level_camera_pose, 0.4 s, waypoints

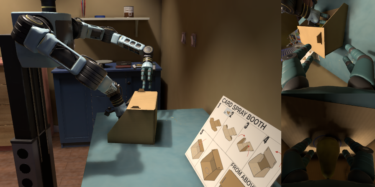R -60 522 1174, 39 92 0, -2 0 100, 80, tips 19 -48 131, 19 48 131, -19 47 131, -19 -48 131. L 30 338 1369, -7 71 -70, 8 71 70, 83, tips 19 50 131, 19 -49 131, -19 -49 131, -19 49 131. Base. Camera 552, 0 28 96, 100 1 0
R485630543539592500498500600080t500500500i500500500m500500500r500500500 L508584592493571430508571570083t500500500i500500500m500500500r500500500 B500500500

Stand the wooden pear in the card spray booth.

R471620543539592500498500600080m500501500
